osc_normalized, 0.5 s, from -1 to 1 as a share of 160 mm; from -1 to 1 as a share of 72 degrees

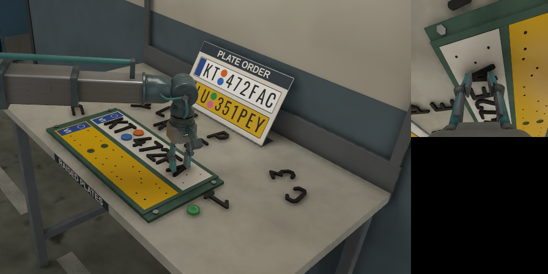R 658 -412 25, 1 0 -100, -97 23 -1, 33. Camera -6 -1157 710, 61 60 -51, 73 -68 7

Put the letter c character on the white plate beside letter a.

[0.288, -0.409, 0.108, 0.005, -0.002, 0.068, -0.52]
